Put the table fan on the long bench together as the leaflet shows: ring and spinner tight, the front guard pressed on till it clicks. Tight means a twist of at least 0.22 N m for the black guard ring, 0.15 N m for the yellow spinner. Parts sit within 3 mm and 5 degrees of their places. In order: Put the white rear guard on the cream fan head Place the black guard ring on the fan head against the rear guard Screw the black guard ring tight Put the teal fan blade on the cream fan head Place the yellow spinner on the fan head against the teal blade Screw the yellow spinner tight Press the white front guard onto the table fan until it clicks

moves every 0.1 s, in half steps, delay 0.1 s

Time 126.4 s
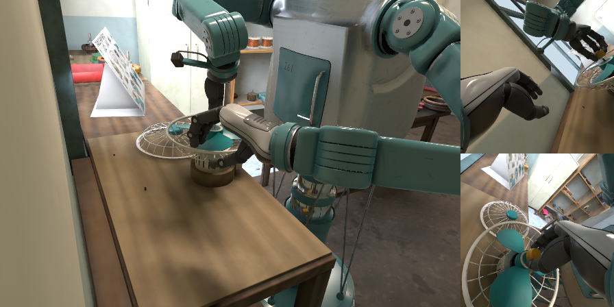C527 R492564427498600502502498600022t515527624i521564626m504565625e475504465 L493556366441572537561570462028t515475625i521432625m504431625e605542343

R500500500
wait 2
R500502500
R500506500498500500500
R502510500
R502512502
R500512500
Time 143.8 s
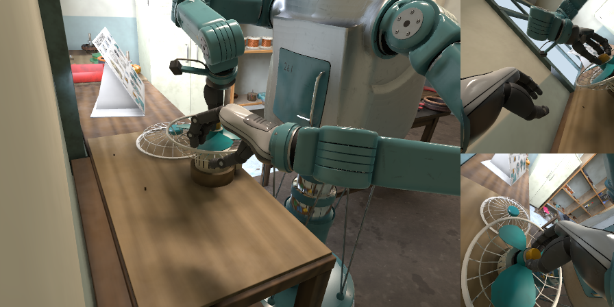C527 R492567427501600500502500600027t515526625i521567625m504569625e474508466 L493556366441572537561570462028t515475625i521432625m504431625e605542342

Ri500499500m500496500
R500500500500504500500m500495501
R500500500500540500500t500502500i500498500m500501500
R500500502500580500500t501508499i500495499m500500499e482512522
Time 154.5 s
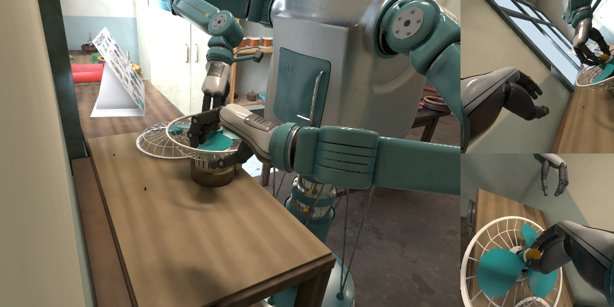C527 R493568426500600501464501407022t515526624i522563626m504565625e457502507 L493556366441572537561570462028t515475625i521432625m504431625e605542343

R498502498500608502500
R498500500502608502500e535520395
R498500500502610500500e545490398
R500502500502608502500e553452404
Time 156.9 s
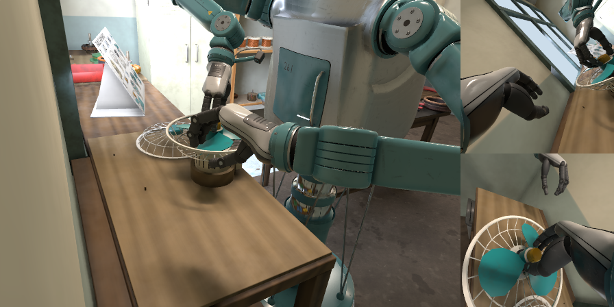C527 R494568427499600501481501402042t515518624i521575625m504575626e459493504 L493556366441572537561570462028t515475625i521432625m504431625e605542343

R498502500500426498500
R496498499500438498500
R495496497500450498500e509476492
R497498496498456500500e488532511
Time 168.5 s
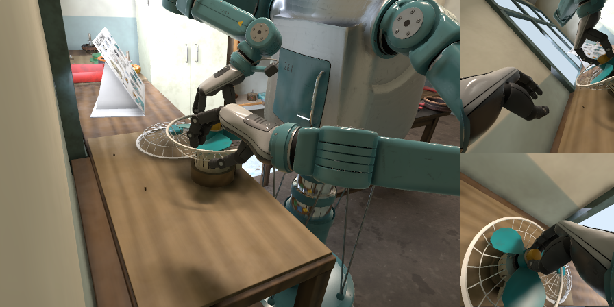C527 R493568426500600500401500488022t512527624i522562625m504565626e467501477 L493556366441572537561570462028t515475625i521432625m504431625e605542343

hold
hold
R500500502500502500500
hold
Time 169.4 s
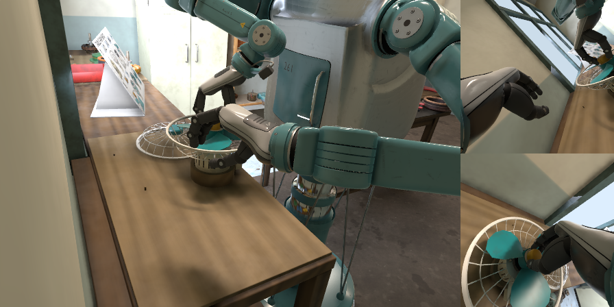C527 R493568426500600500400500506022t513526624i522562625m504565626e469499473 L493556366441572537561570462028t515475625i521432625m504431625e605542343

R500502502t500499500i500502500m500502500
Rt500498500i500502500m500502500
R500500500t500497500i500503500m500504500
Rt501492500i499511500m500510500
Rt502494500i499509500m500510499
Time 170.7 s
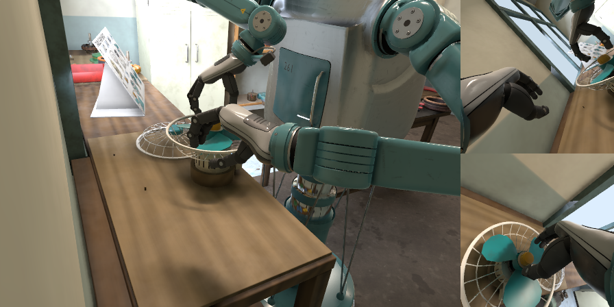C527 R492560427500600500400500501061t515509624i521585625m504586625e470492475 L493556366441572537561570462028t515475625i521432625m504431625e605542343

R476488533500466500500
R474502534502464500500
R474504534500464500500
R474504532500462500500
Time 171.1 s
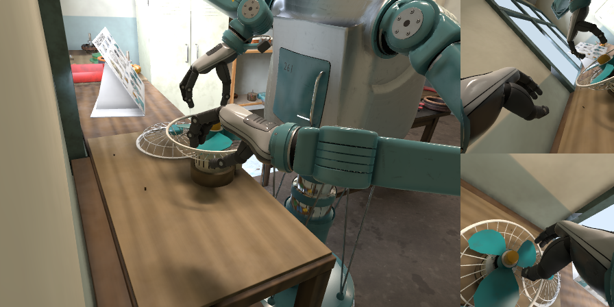C527 R487558434500600500403500476063t515507624i521586625m504586625e465487488 L493556366441572537561570462028t515475625i521432625m504431625e605542343

R473504528500462500500
R469504518500464500500
R461506512500464500500
R457506510500464500500
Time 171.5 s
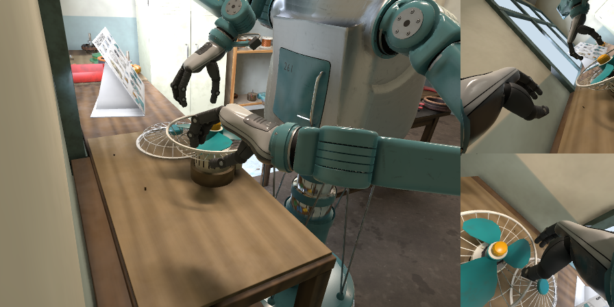C527 R481559439500600500413500451063t515507624i521586625m504586625e460488504 L493556366441572537561570462028t515475625i521432625m504431625e605542343

R458506516500464500500
R460504524500464500500
R463504532500462500500
R467506539500462500500
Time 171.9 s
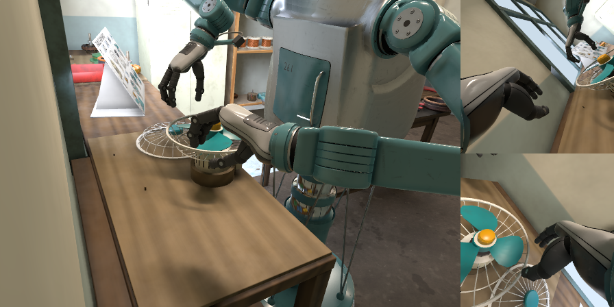C527 R472560443500600500429500430063t515507624i521586625m504586625e459491522 L493556366441572537561570462028t515475625i521432625m504431625e605542343

R472506544500464500500
R479504547500464500500
R485502550500464500500
R492504553502462500500
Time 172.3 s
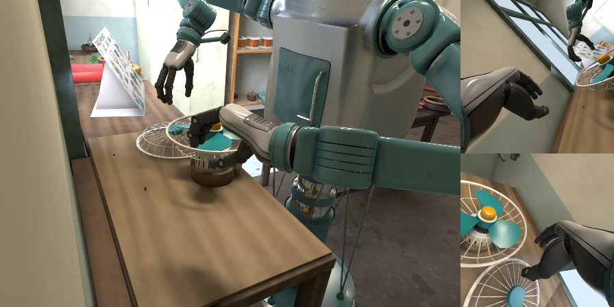C527 R467561453500600500450500413064t515507624i521586625m504586625e462494541 L493556366441572537561570462028t515475625i521432625m504431625e605542343

R498504551502462500500
R497506547500464500500
R492510542500464500500
R485518540500462500500
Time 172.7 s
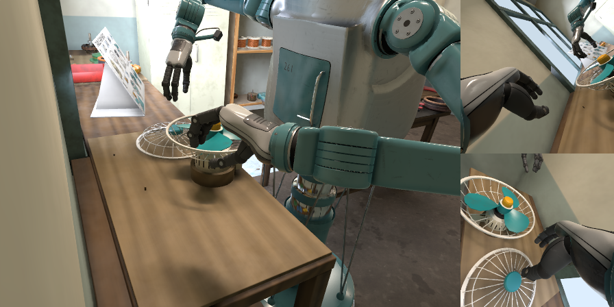C527 R466562463500600500475500403064t515507624i521586625m504586625e470497556 L493556366441572537561570462028t515475625i521432625m504431625e605542343

R479524537500462500500
R479542530500468500500
R482564524500474500500e501532504
R489570514502482500500
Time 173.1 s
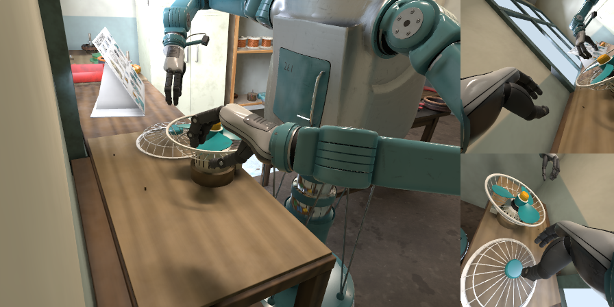C527 R463569470500600499500499400064t515507624i521586625m504586625e473501562 L493556366441572537561570462028t515475625i521432625m504431625e605542343

R495562507
R500548500
R500534500
R500520500
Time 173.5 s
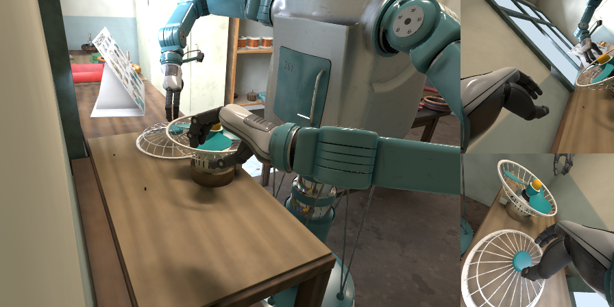C527 R462581471500600500505500400064t515507624i521586625m504586625e472506561 L493557366441572537561570462028t515475625i521432625m504431625e605542343

R500510500
hold
hold
R500508500
R500520500
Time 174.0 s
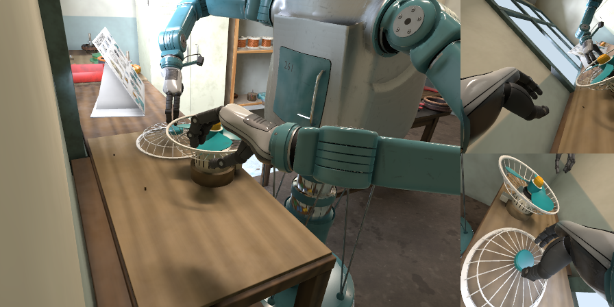C527 R462583471500600500505500400064t515507624i521586625m504586625e471507560 L493556366441572537561570462028t515475625i521432625m504431625e605542343

R500530500e498520498
R500534500e495518493
R500530500e495512493
R500522500
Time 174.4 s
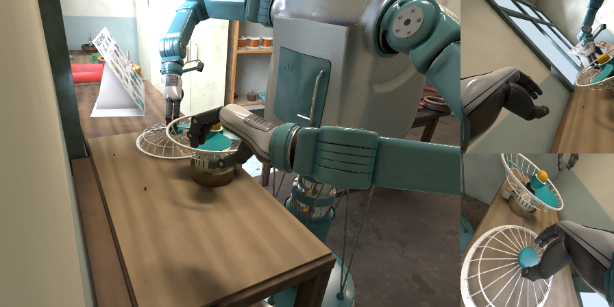C527 R462589471500600500505500400064t515507624i521586625m504586625e470510559 L493557366441572537561569462028t515475625i521432625m504431625e605542343

R500516500
R500512500
R500508500
hold
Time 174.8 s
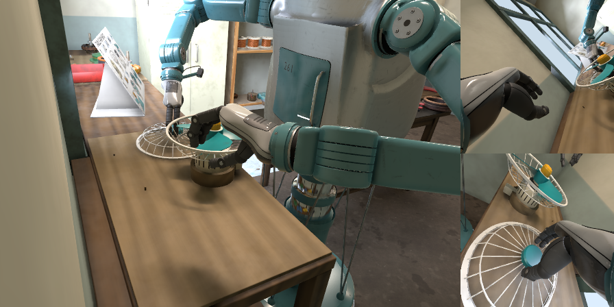C527 R462592471500600500505500400064t515507624i521586625m504586625e470511558 L493556366441572537561570462028t515475625i521432625m504431625e605542343

hold
Rt500507500i500494500m500495501
Rt500513500i500489500m500489501
R500500502t500513500i500488500m500488500
R498502502t500499500i500488500m500488500
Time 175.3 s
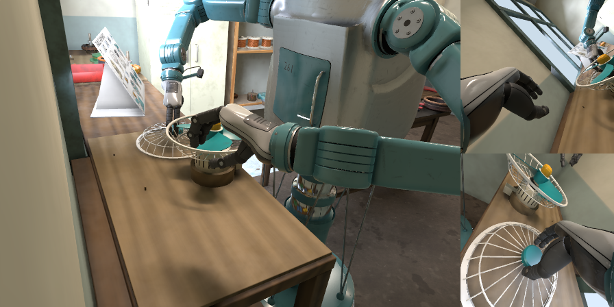C527 R462592471500600500505500400056t515511624i521580625m504584626e470511558 L493556366441572537561570462028t515475625i521432625m504431625e605542343

Rt500498500i500489500m500487500
Ri500501500m500487500
Rt500506499i500498499m500501499
Rt501515499i500495498m500503499
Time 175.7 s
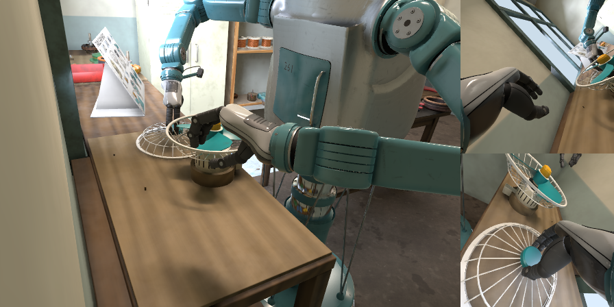C527 R462592471500600499505499400048t515509625i521571626m504572626e470511558 L493556366441572537561570462028t515475625i521432625m504431625e605542343

Rt501519498i500489497m500498498
Rt501518498i499488498m500496499
Rt501518498i499486498m500494499
Ri499486497
Ri500487497
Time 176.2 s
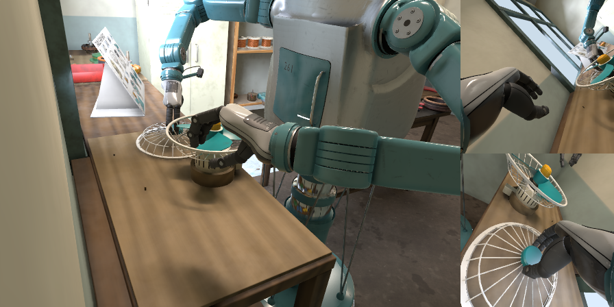C527 R462592471500600499505499400045t515512624i521571625m504572625e470511558 L493556366441572537561570462028t515475625i521432625m504431625e605542343

R500500502t501519497m501497499
R500496502
R500486500
R500478500
R500476500
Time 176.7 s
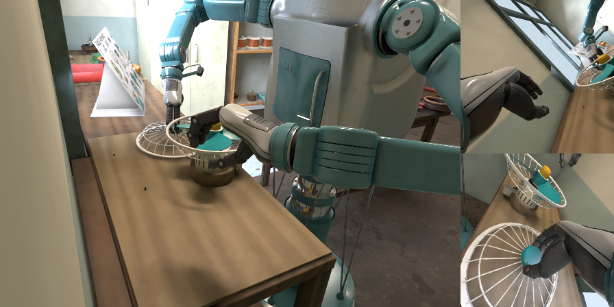C527 R462590471500600500505500400045t514512624i522571626m504573625e470511558 L493556366441572537561570462028t515475625i521432625m504431625e605542343

R500478500
R500484500
hold
hold
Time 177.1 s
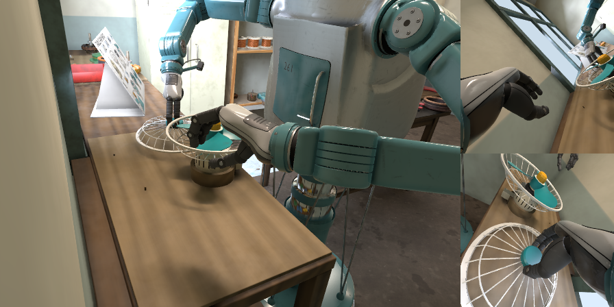C527 R462587471500600500505500400045t514512624i522571626m505573625e471510560 L493556366441572537561570462028t515475625i521432625m504431625e605542343

Rt503518498
hold
hold
R494480509498500500500
R487458517
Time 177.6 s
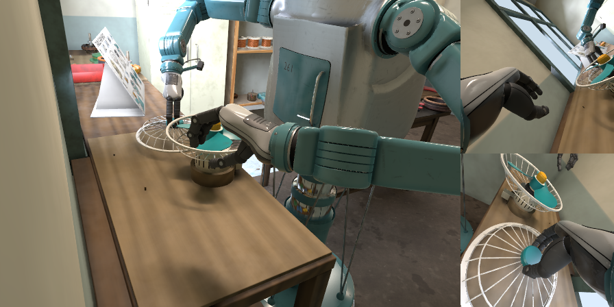C527 R462587471500600500505500400045t515512624i522571626m505573625e471510560 L493556366441572537561570462028t515475625i521432625m504431625e605542343

R485434519498500500500
R489420516498502498500
R494410509
R498404502
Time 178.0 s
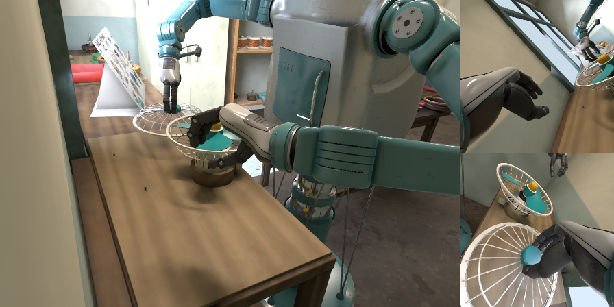C527 R459574475500600498505498400045t515512624i522571626m505573625e476508566 L493556366441572537561570462028t515475625i521432625m504431625e605542343

R505404493502502500500e503472504
R511410484e497470494
R529438460500502500500e481472477
R545468438500504500500e469470457
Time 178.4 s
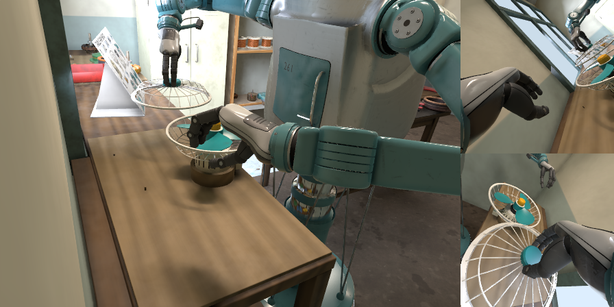C527 R460555474500600498503498400045t515512624i522571626m505573625e477503567 L493556366441572537561570462028t515475625i521432625m504431625e605542343

R555488424e458470441
R556496420e456470429
R558498420500502498500e458466421
R558500422e463464413
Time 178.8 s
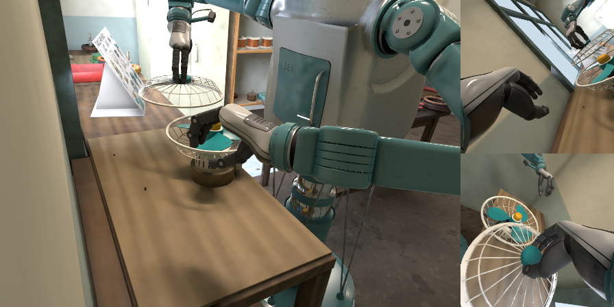C527 R470550459500600499502499400045t515512624i522571626m505573625e469496555 L493556366441572537561570462028t515475625i521432625m504431625e605542343

R558500422498502500500
R558498422498502500500
R558500422
R554500422498502500500
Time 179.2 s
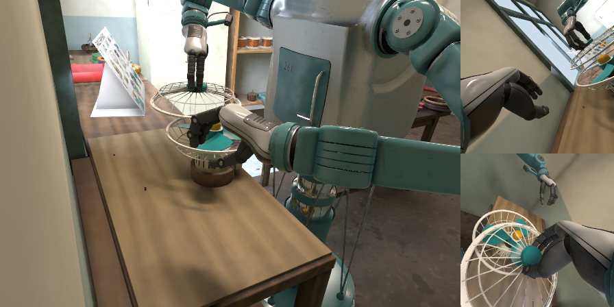C527 R482550442500600499500499400045t515512624i522571626m505573625e462490536 L493556366441572537561569462028t515475625i521432625m504431625e605542343

R548502432e494486407
R540504445498502500500e499492423
R524518467e499502451
R510528486e495516476
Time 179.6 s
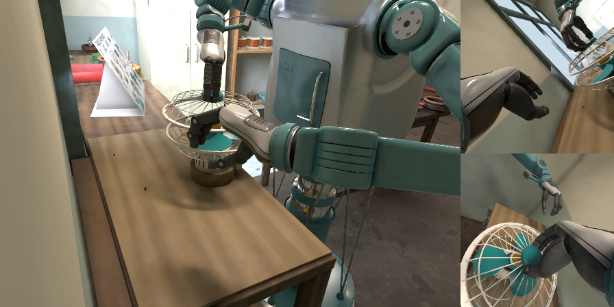C527 R492551428500600499499499400045t515512624i522571626m505573625e459487516 L493557366441572537561570462028t515475625i521432625m504431625e605542342

R502530500500500498500
R500522502
R500512500
hold
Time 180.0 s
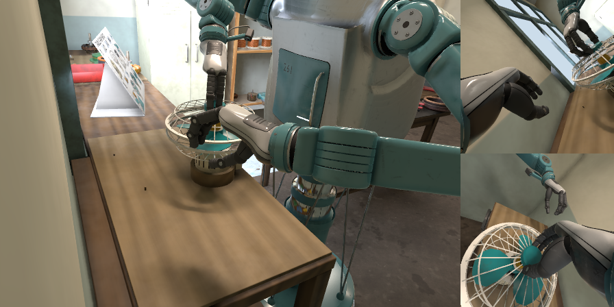C527 R493557426501600498499498400045t515512624i522571626m505573625e458490513 L493556366441572537561570462028t515475625i521432625m504431625e605542342

R500500500
hold
Rt503519498i498486497m500497500
hold
R500500500
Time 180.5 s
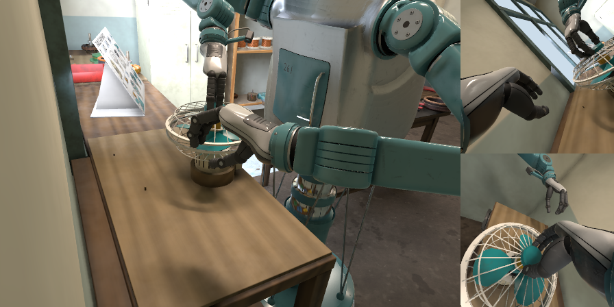C527 R494557426501600498499498400045t516512624i522571626m505573625e458491513 L493556366441572537561570462028t515475625i521432625m504431625e605542342

R500502500500498500500
R500506500500496500500
R500508500t501518497
R500508500500498500500
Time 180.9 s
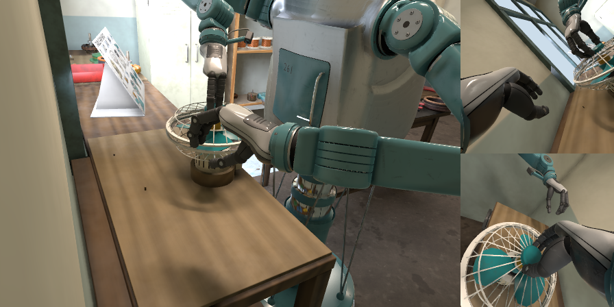C527 R494558426501600498500498400045t517513625i521572626m504573625e458491513 L493556366441572537561570462028t515475625i521432625m504431625e605542342

R500508500
R500506500
R500506500
R500508500t500518498i500485496
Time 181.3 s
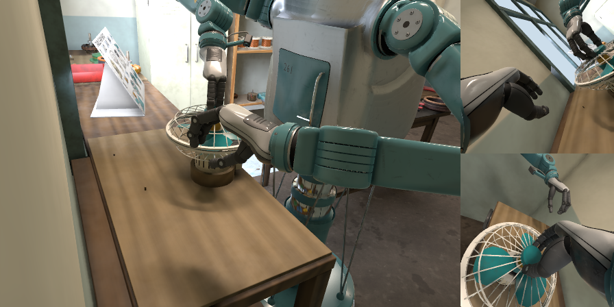C527 R494560426501600498501498400045t517513624i521572626m504573625e458493512 L493556366441572537561570462028t515475625i521432625m504431625e605542342

R500508500
R500508500
R500510500
R500510500
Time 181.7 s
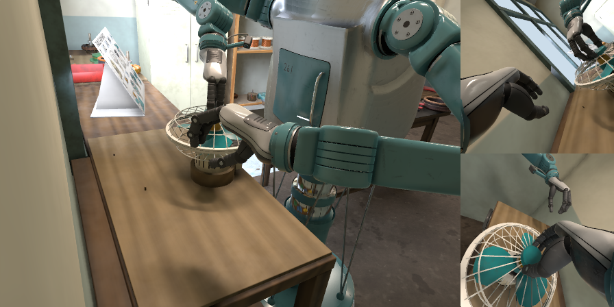C527 R494560426501600498501498400045t516512624i521571626m504573625e458493512 L493556366441572537561570462028t515475625i521432625m504431625e605542342

hold
R500510502
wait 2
R500506500t499519498i499487497m500498500
R500502500
R500498502
R498496502
hold
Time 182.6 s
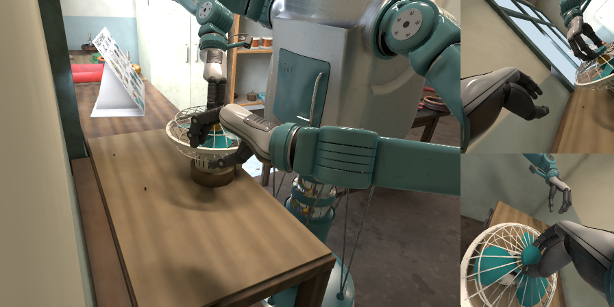C527 R494560426501600498501498400045t516512625i521572626m504573625e458493512 L493556366441572537561570462028t515475625i521432625m504431625e605542342

hold
R500500500t499513498i500489497
Rt500504500i500496500m500499500
Rt500499500i500501500m500501500
Rt500499500i500501500m500502500
Rt500499500i500502500m500502500
Rt500498500i500502500m500503500
Rt500495500i500507500m500507500
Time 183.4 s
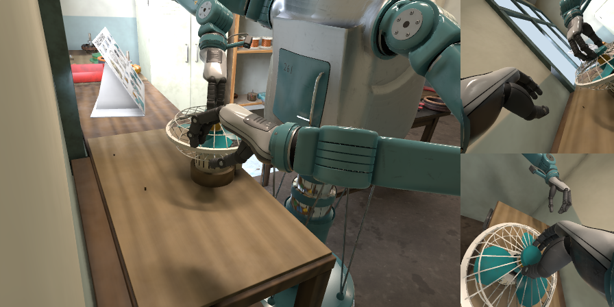C527 R494560426501600498501498400049t516510625i521575626m504575626e458493512 L493556366441572537561570462028t515475625i521432625m504431625e605542342

R500502500t499494500i500511500m500510500
Rt499497500m500507500
Rt499501499i500504499
R500496500t499503499
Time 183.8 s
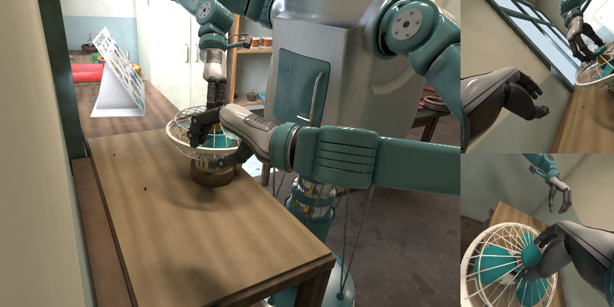C527 R494561426501600498501498400064t516506625i521585626m504584626e458493512 L493556366441572537561570462028t515475625i521432625m504431625e605542342

R500478500
R496460503500502500500t500501500
R475456517498504500500e509468537
R450464534496506501500
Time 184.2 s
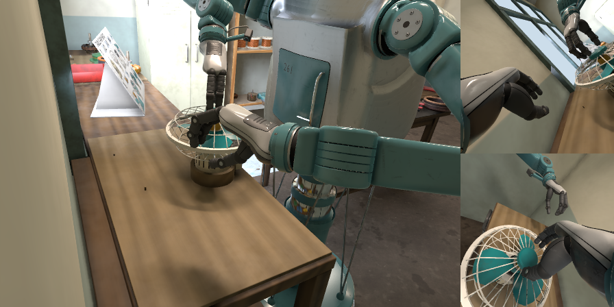C527 R493555426501600498500498400061t515508624i522585625m504585626e458491513 L493556366441572537561570462028t515475625i521432625m504431625e605542342

R430482548494508501500
R421502554494510501500
R417510555494510501500
R417510555492510502500
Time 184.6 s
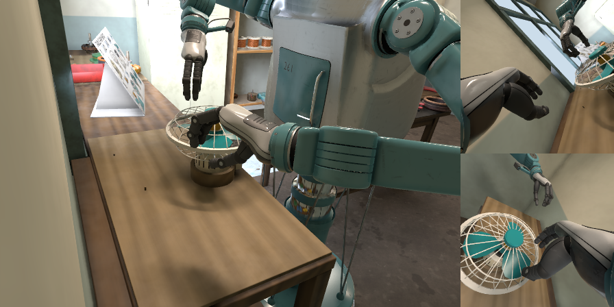C527 R478552437499600494494494400061t515508624i522585625m504585626e460490530 L493556366441572537561570462028t515475625i521432625m504431625e605542343

R417510555492510502500e520522580
R417510555494510501500e524520571
R417508555494510501500e525520564
R419510554494510501500e525524554
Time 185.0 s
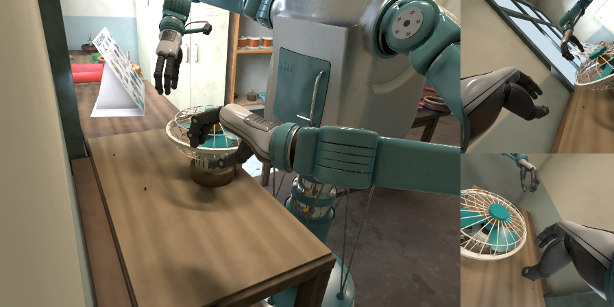C527 R461554448498599488487488402061t515508624i522585625m504585626e465496547 L493556366441572537561570462028t515475625i521432625m504431625e605542343

R424508549494510501500e524522548
R435508543494508501500e519518535
R450506534496506501500
R462506526498504500500
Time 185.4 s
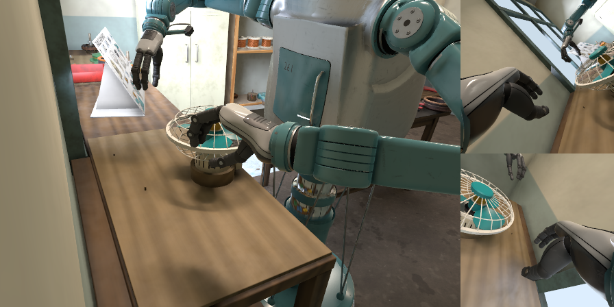C527 R446556459497599484481483403061t515508624i522585625m504585626e470500557 L493556366441572537561570462028t515475625i521432625m504431625e605542343

R478502514
hold
hold
hold
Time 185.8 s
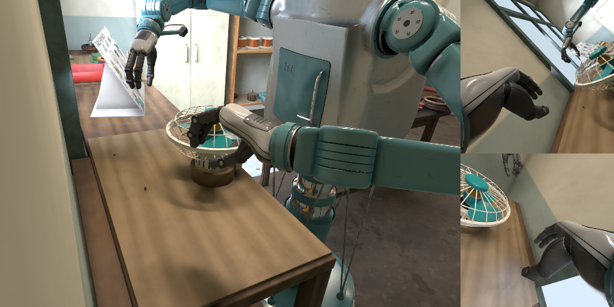C527 R442556461496598483480483404061t515508624i522585625m504585626e471502559 L493556366441572537561570462028t515475625i521432625m504431625e605542343

hold
R500500500
hold
hold
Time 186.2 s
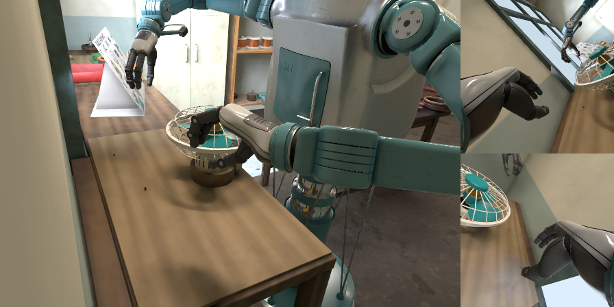C527 R442556461496599483480483404061t515508624i522585625m504585626e471502559 L493556366441572537561570462028t515475625i521432625m504431625e605542343

hold
hold
hold
hold
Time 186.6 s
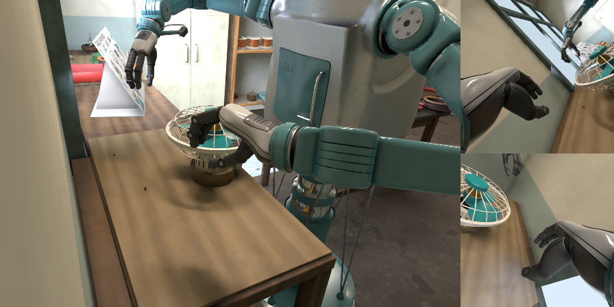C527 R442556461496599483480483404061t515508624i522585625m504585626e471502559 L493556366441572537561570462028t515475625i521432625m504431625e605542343

done
